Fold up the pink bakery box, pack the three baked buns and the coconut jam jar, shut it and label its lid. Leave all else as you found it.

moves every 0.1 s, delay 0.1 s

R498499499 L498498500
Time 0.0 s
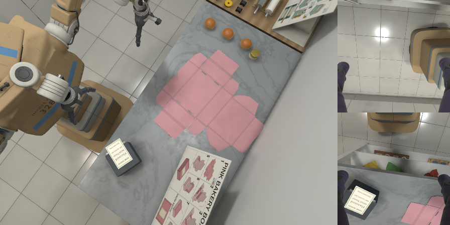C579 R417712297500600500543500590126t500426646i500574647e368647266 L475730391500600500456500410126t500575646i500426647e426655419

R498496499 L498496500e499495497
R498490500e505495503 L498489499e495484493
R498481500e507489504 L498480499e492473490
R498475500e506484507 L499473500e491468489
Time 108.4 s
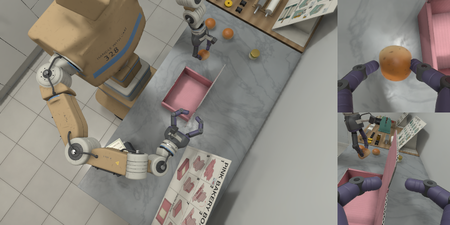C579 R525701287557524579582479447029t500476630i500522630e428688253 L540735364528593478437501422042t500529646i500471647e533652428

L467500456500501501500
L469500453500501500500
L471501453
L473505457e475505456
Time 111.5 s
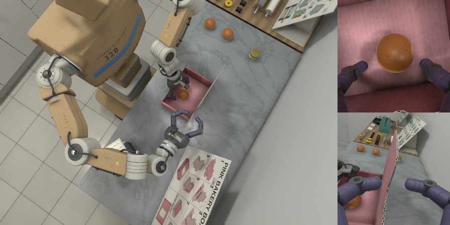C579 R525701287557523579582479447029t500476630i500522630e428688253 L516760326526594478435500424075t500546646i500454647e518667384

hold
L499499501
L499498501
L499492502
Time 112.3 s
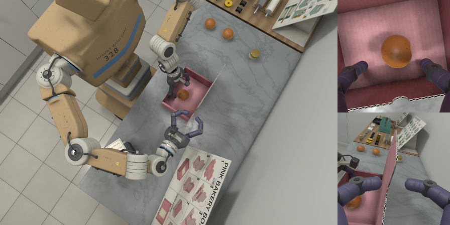C579 R525701287557523579582479447029t500476630i500522630e428688253 L516751328526594478435500424075t500546646i500454647e518663386

L510465522500485509500
L520473529500474514500e517487531
L528482534500465519500e523495535
L533490537500459523500e527504539
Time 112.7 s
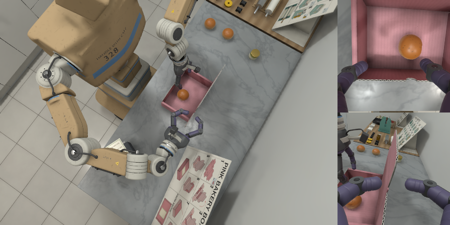C579 R525701287557523579582479447029t500476630i500522630e428688253 L522738337517597483459491409075t500546646i500454647e522655397

L537494541500455525500e527508542
L538496542500455525500e525512544
L538497542500457524500e522515543
L538498544500462521500e517514541
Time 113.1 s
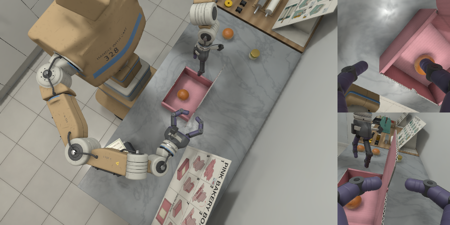C579 R525701287557524579582479447029t500476630i500522630e428688253 L537736353492599485524488404075t500546646i500454647e533657415

L540498547500469517500e511509538
L542499550500477513500e506506531
L542500550500485509500
L541502550500491505500
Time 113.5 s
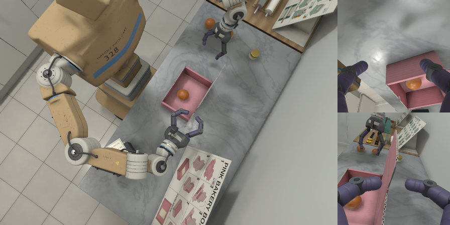C579 R525701287557524579582479447029t500476630i500522630e428688253 L554736372476595478563498422075t500546646i500454647e539661433

L539505549501496501500
L536510547
L533514545
L528519541
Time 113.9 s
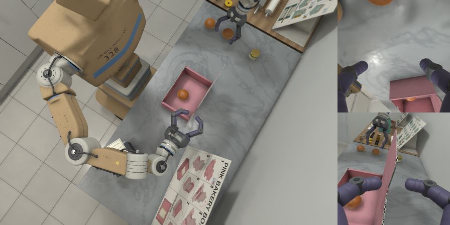C579 R525701287557524579582479447029t500476630i500522630e428688253 L570739392474594476568500426075t500546646i500454647e540663438

L523521535
L517519528
L511514520
L505507510
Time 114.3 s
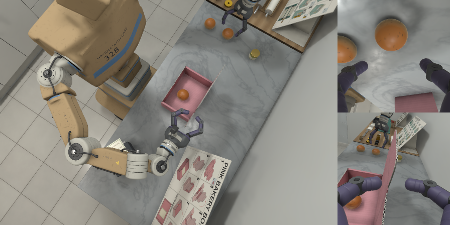C579 R525701287557524579582479447029t500476630i500522630e428688253 L580748406474594477567500426075t500546646i500454647e542669437

hold
L498499500
hold
L498500500
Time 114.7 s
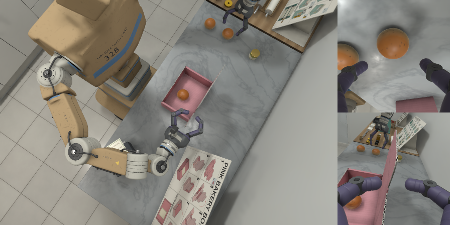C579 R525701287557524579582479447029t500476630i500522630e428688253 L581749407475594477567500426075t500546646i500454647e542670436

L498506500
L497513500
L497519500
L498521500
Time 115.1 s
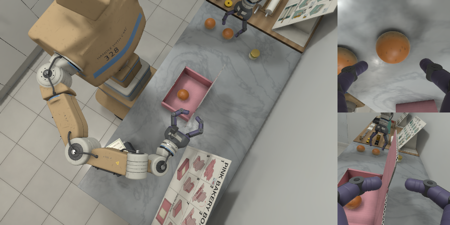C579 R525701287557524579582479447029t500476630i500522630e428688253 L581753407475594478567500426075t500546646i500454647e543672437

L498517500e505518495
L498511500
L497505500
hold
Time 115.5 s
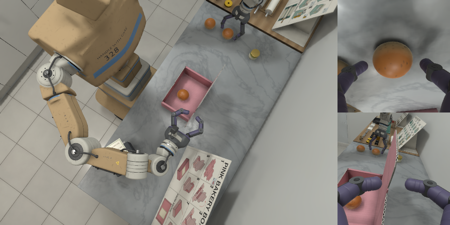C579 R525701287557524579582479447029t500476630i500522630e428688253 L581760407475594478567500426075t500546646i500454647e544678437

hold
hold
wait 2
L496499500
L496499499
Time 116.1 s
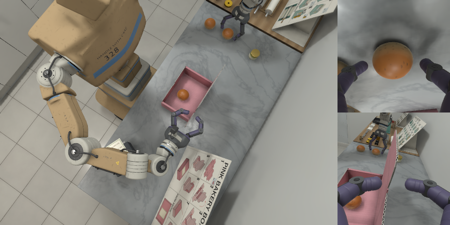C579 R525701287557524579582479447029t500476630i500522630e428688253 L581760407475594478567500426075t500546646i500454647e544678437

hold
hold
hold
Lt500484500i500515500
Lt500482500i500518500
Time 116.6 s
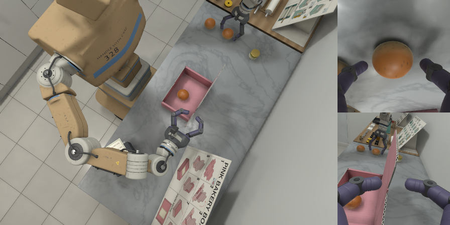C579 R525701287557524579582479447029t500476630i500522630e428688253 L580760407475594478567500426075t500546646i500454647e544678437

hold
hold
hold
hold
hold
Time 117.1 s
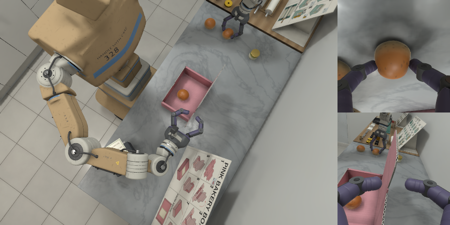C579 R525701287557524579582479447029t500476630i500522630e428688253 L580760407475594478567500426044t500530646i500470647e544678437

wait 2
L497491500
L496483499
L493475494
L489470488
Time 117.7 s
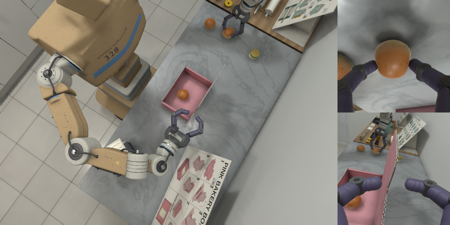C579 R525701287557524579582479447029t500476630i500522630e428688253 L580756406475594477567500426043t500530646i500470647e544676438

L484467480
L479467473
L473470466500499501500
L469474462500497501500e495486499
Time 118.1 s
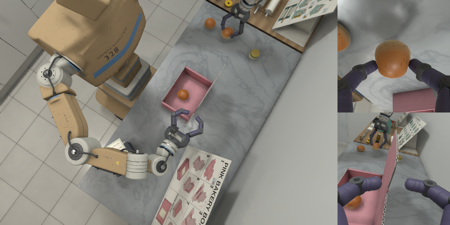C579 R525701287557524579582479447029t500476630i500522630e428688253 L574743397476594477567500426043t500529646i500470647e541668438

L466480460500494501500e495488501
L465484459499492500500e497491498
L464489458499490501500e499497496
L463493457499489501500
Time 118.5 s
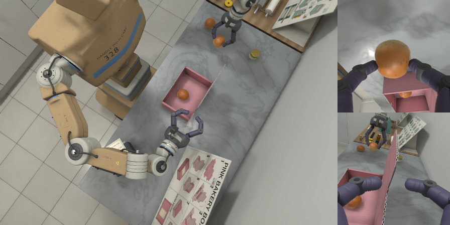C579 R525701287557524579582479447029t500476630i500522630e428688253 L561736380478594476574500432043t500529646i500470647e539663439

L462496455499490501500
L464498454499491500500
L465499453499493500500
L467499453500495501500
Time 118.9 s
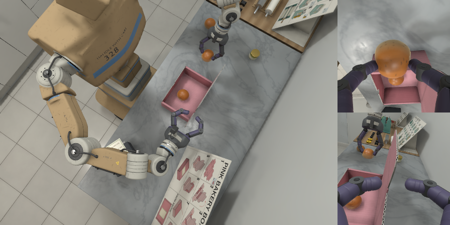C579 R525701287557524579582479447029t500476630i500522630e428688253 L546735361482594472582500443042t500529646i500470647e540663434

L469499452
L470500452
L471500451
L471499451
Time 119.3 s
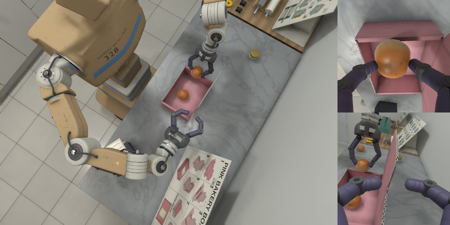C579 R525701287557524579582479447029t500476630i500522630e428688253 L533735341481594473584501446042t500529646i500470647e537664417

L471499452
L472500454
L475505457
L480511463
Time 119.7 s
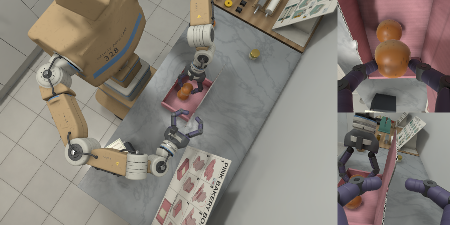C579 R525701287557524579582479447029t500476630i500522630e428688253 L521736320481594473584501446042t500529646i500470647e528665397

L486520473
L492527482
L498533491
L502534497
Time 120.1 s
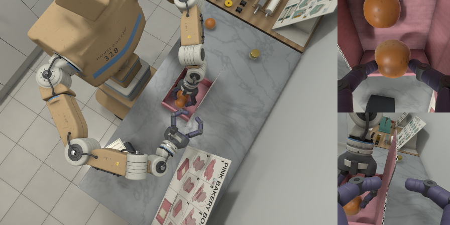C579 R525701287557524579582479447029t500476630i500522630e428688253 L516745309481594473584501446042t500529646i500470647e519671384

L502530500
L501524502
L500516502499500499500
L499510502
